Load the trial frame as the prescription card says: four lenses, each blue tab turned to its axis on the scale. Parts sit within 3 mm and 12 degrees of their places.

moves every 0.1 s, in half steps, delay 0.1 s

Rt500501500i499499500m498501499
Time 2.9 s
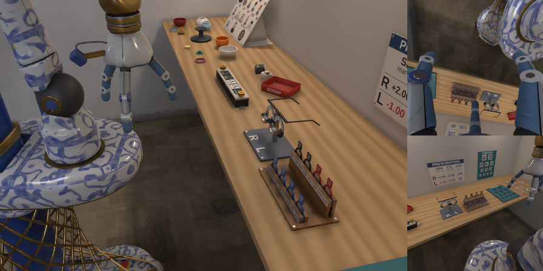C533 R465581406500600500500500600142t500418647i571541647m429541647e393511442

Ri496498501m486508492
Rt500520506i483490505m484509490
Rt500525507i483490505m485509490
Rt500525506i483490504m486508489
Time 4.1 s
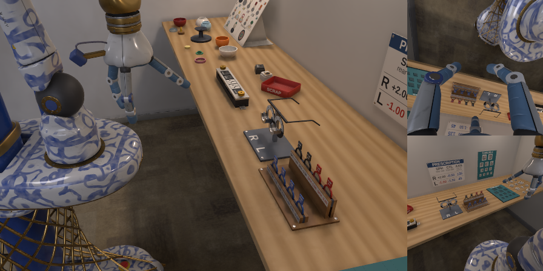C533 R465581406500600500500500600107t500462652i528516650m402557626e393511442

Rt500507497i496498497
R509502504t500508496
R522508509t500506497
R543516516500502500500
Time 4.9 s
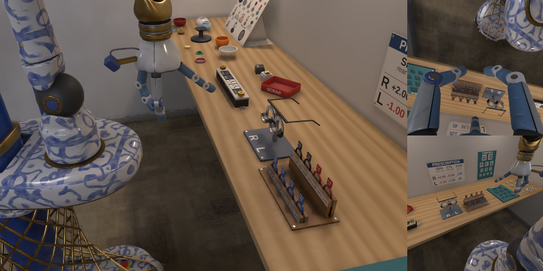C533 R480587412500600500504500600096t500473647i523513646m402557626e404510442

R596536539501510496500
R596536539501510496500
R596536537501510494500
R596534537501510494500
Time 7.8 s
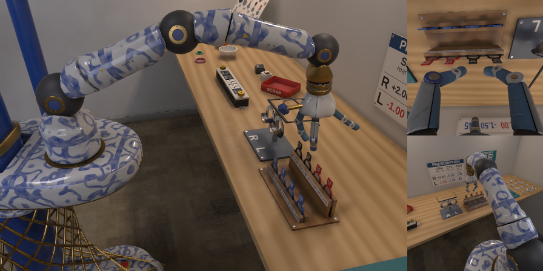C533 R572632446509600502533496594096t500473647i523514646m401557626e486558449

R499536494
R501530496
R500520498
R500510500
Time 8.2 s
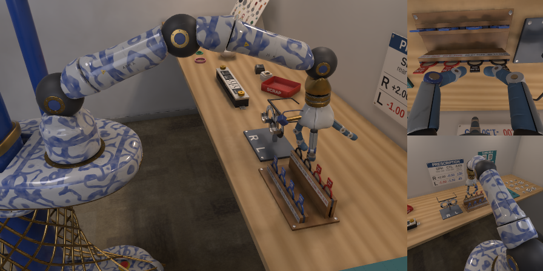C533 R572639445508600502533496594096t500473647i523514646m401557626e487560449

R500504500
hold
hold
Rt500510500i492495500
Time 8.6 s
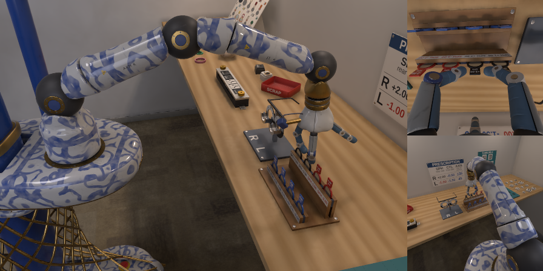C533 R572641445509600502533496594096t500473647i523514646m401557626e487561449

hold
hold
hold
Rt500503499i495497499
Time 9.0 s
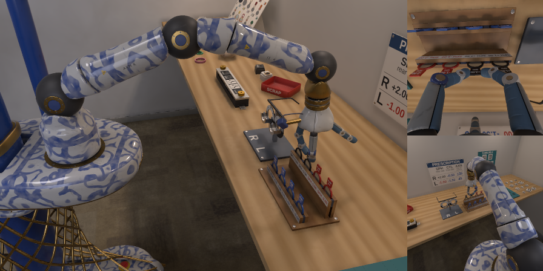C533 R572641445509600502533496594086t500481647i517510647m401557626e487560449

Rt500504498i493495499
Rt500505498i492494498
Rt500505498i492492497
Rt500506497i493491495
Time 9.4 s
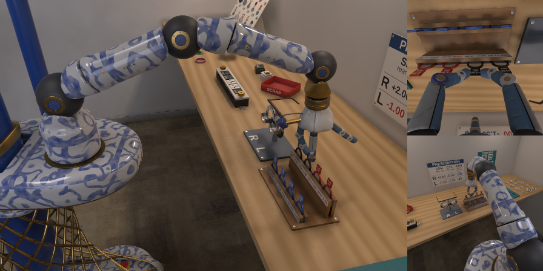C533 R572641445509600502533496594084t500482647i515510648m401557626e487560449

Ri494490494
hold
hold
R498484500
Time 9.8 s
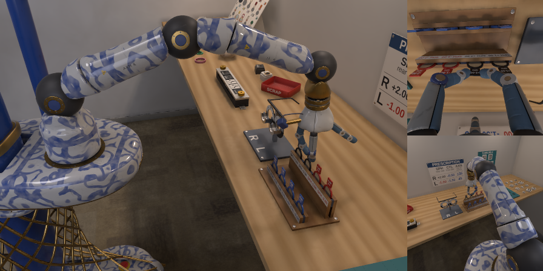C533 R572641445509600502533496594084t500482646i515509647m401557626e487561449

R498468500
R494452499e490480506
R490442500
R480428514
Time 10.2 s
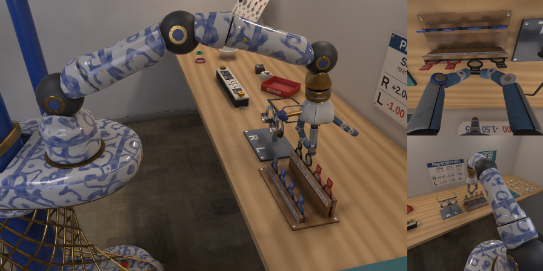C533 R571633444509600502533496594084t500482647i515509646m401557626e486558449

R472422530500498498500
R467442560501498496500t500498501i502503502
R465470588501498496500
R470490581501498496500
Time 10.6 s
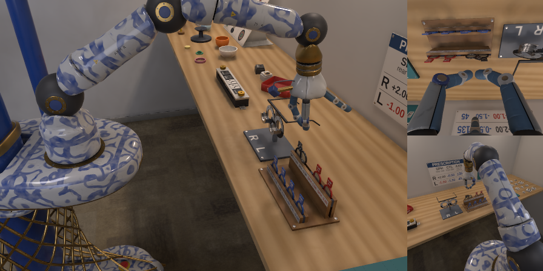C533 R565620454511599502532494595079t500485645i512505645m401557625e479547453

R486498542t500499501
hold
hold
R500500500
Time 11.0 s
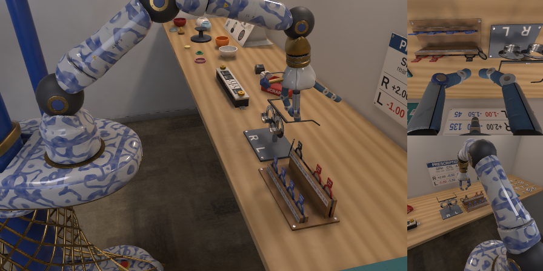C533 R563620462512599502531494595083t500483647i514508647m401557625e475542458

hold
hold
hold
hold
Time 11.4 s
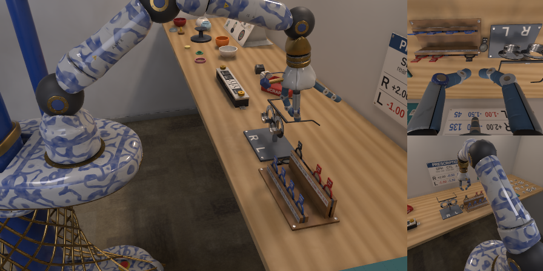C533 R563620462512599503531494595083t500483647i514508647m401557625e475542458

hold
R489506502501502504500
R474514504502502509500
R461524509504504517500
R452530511506506526500
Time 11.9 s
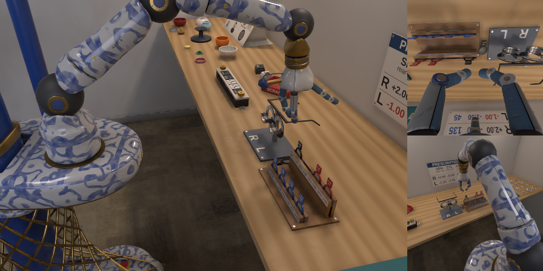C533 R560621462509600503532494595083t500483647i514508647m401557625e475542458

R453532509509508533500
R453532509508508535500
R452534511508506535500
R452538511508506535500
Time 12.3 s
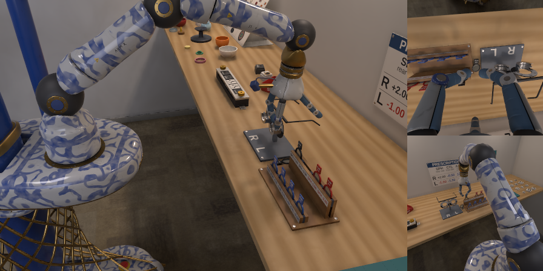C533 R550628465488599509538496592083t500483647i514508647m401557625e478546457

R456548510509506531500
R464556512507506524500
R479558511505504515500
R492556508
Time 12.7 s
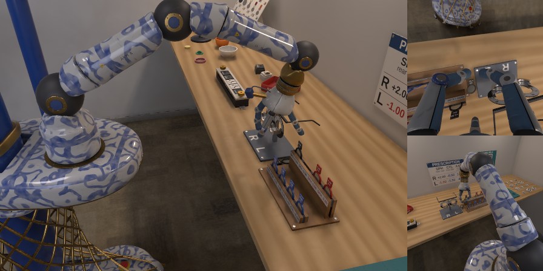C533 R540638468468593515543500591083t500483647i514508647m401557625e483553456

R503554505
R509552506
R513550505
R513548505
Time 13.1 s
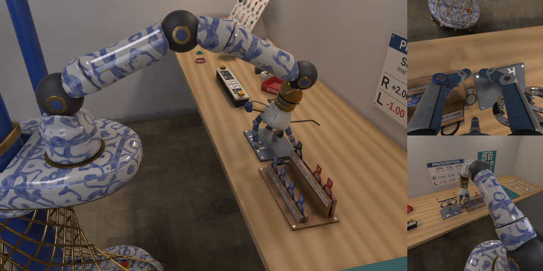C533 R540649470465592517543500590083t500483647i514508647m401557625e487560456

R509540504
R507528504
R504514501
hold
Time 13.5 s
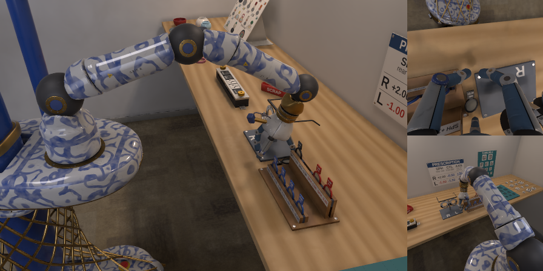C533 R542658471465592517543500590083t500483647i514508647m401557625e489567456

hold
hold
R500502500
R500506500
R500508500
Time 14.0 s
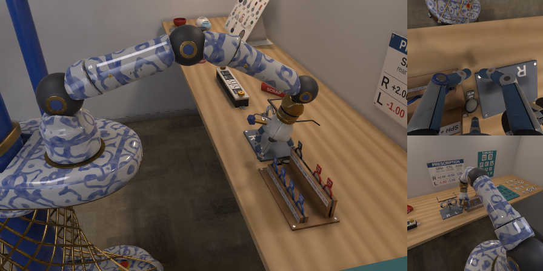C533 R542659470465592517543500590083t500483647i514508647m401557625e489568456

R501510502
R501510502
R500508502
R500508500
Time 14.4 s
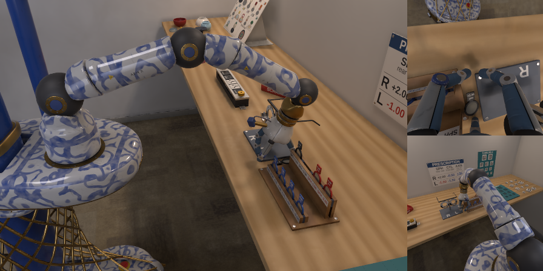C533 R542661471465592517543500590083t500483647i514508647m401557625e490570456

R502508500
R502510500
R498498500
Rm499500499
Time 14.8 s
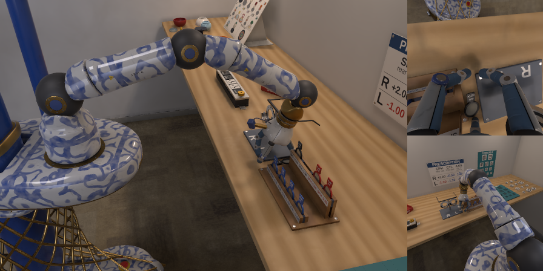C533 R542662471466593517543500590083t500483647i514508647m401558625e490570456

Rm498499499
Rm499500499
hold
Rm501500501
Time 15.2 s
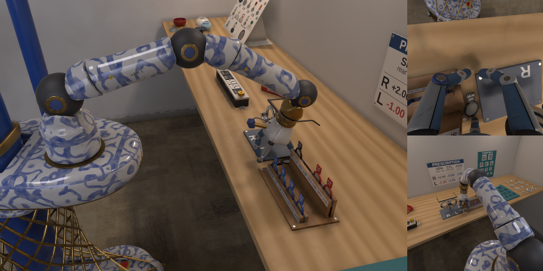C533 R542662471466592517543500590084t500483647i514508647m400557624e490570456

Rm503499502
R494500499
R490502498m503499502
R486502497m504498503
R486502497m501498501
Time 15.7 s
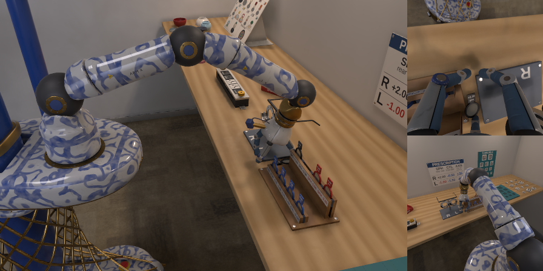C533 R541662471466593517543500590081t500483647i514508647m404556628e489568456

R486502497m498499499
R486502497m495500497
R488502497m494500496
R488500497m495499496
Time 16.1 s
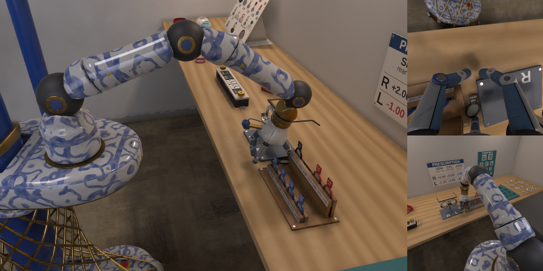C533 R538662470466593517543499590083t500483647i514508647m401557626e488565456

R488500497m499498500
R488500497m500499500
R488502497m500503499
R488502497m501505498
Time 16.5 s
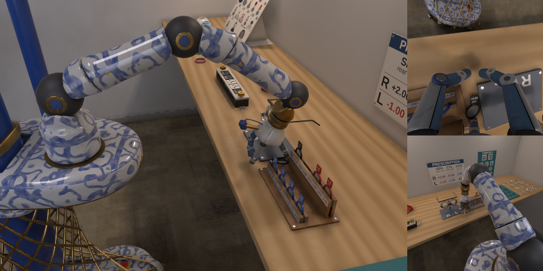C533 R536662469466593517543500590083t500483647i514508647m399556625e487563456

R486500497m501506498
R488500497m502504499
R488500497m500501499
R488502497m498497500
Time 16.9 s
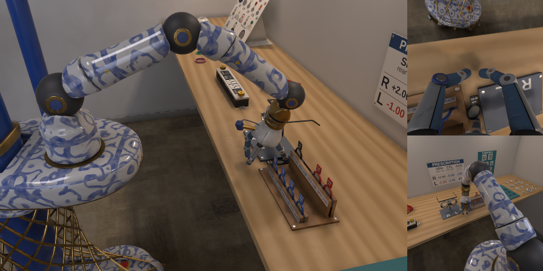C533 R534662469466593517543500590084t500483647i514508647m402561624e487560456

R488502497m495495498
R488500497m494492498
R488500497m495491500
R486502497m496495499
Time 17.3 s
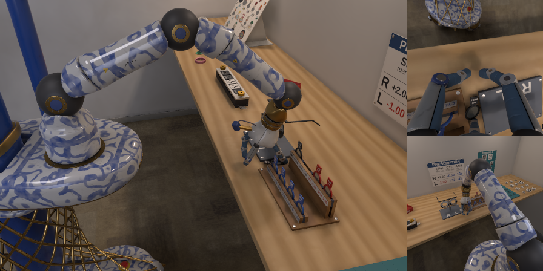C533 R531662468466593517543499590084t500483647i514508647m398555624e486558456

R486502497m499501499
R489502495m505506502
R489500495m507507503
R488500497m507507503
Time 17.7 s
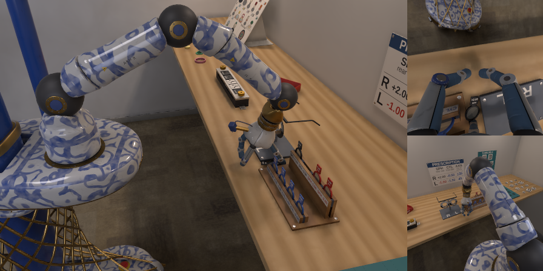C533 R529662468466593517543500590085t500483647i514508647m397557622e485556456

R488502499m506507501
R488502497m503504501
R488500497m501497502
R488500497m498490504
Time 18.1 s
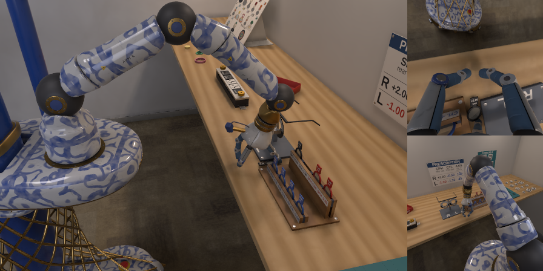C533 R526662467466592517543500590085t500483647i514508647m402565622e484554456

R488500497m495491500
R488502497m494492498
R488504497m494492499
R486502497m495495498
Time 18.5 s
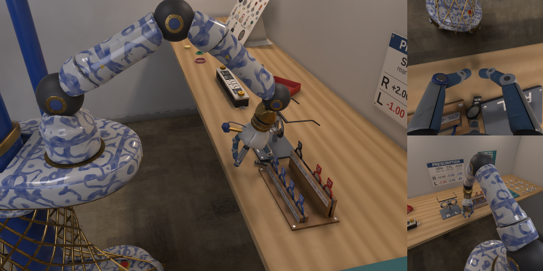C533 R524662467466593517543499590084t500483647i514508647m398555624e483552455

R487502495m500498501
R489502495m507503505
R488500497m509506505
R486500497m509506505
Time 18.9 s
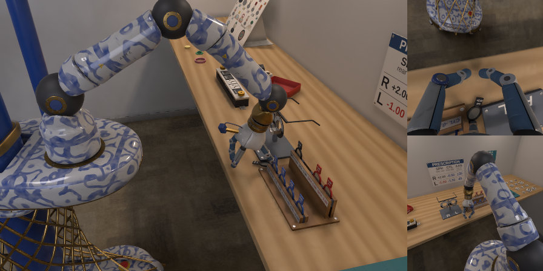C533 R522662466466593517543499590085t500483647i514508647m397556622e482551455

R486502497m509507504
R488502497m508503504
R488500499m504498504
R488500499m499491504
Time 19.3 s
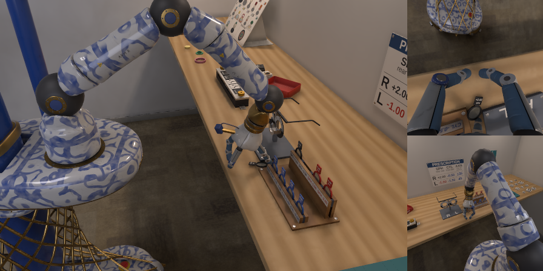C533 R519662466466593517543500590083t500483647i514508647m405564625e481549455

R488502497m499489504
R488502497m499489504
R487502495m499488504
R487502495m499489503
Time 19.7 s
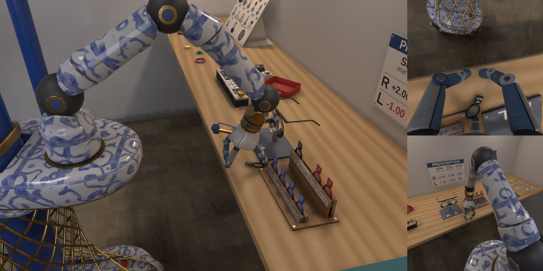C533 R517662465467593517543499590082t500483647i514508647m402556627e480547454

R487502495
R486504497m503498503
R486504497m505505502
R486502497m506508501
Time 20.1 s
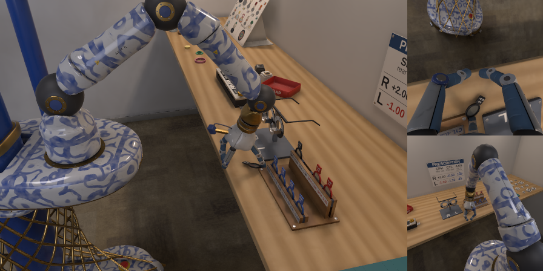C533 R514662465467593517543499590082t500483647i514508647m400551627e478545454

R486502497m506508501
R488502497m506509500
R492502498m503505500
Rm499499500
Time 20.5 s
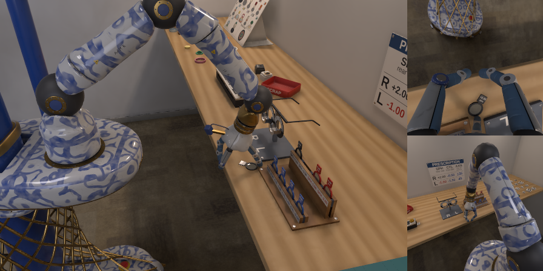C533 R512662464467593517543499590082t500483647i514508647m406563626e478544454

Rm495492500
Rm496491501
Rm497490502
R499502496m497490502
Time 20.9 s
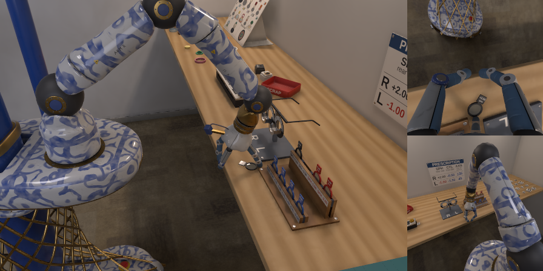C533 R512662464466593517543499590082t500483647i514508647m403557626e478544454

R500502492m497490501
R500502490m499493502
R500502490m503499502
Rm505505502
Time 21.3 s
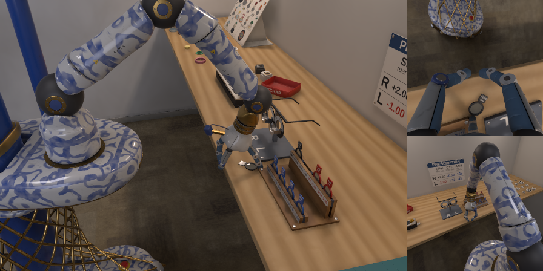C533 R512662463467593517542499591082t500483647i514508647m400551627e477544453

Rm506508501
Rm505509500
Rm504508499
Rm501504499
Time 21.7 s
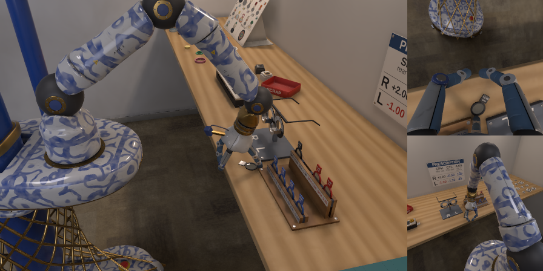C533 R512662462466593517543500590082t500483647i514508647m405561626e478544453

R501502504m499497501
R502502511m496490502
Rm498489503
Rm498489502
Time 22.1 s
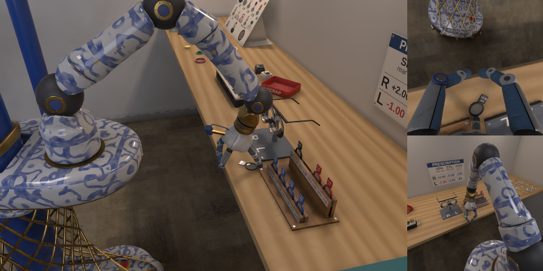C533 R512662464466593517543500590082t500483647i514508647m403558626e478545453

R500502500m498489503
Rm499491502
Rm500496501
R499494498m503502501
